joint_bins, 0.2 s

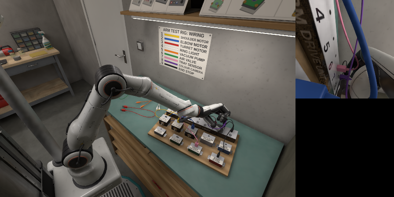R joints 10 29 104 -151 26 82, 798 -223 71, 35 -75 -56, 92 37 8, 5, tips 25 47 155, 25 86 156, 9 62 105, -14 57 93, -31 56 84. Torso joints 479. Base. Camera 159 -498 731, 38 70 -60, 85 -52 -7

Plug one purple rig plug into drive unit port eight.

130 127 129 115 129 144 6 128 129 128 128 128 128 128 128 128 128 128 128 128 128 128 128 128 128 128
